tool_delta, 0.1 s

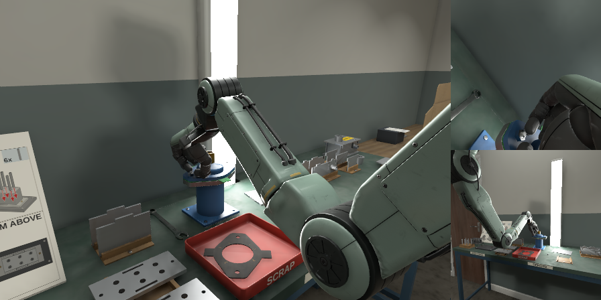R -76 271 696, 15 95 28, -72 -9 69, 4, tips 23 40 128, 24 73 131, 8 53 89, -13 49 80. Base. Camera 396, 0 28 96, 100 0 0

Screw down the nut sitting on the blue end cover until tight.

R507502498496509485501t500500500i500500500m500500500r500500500 B500500500
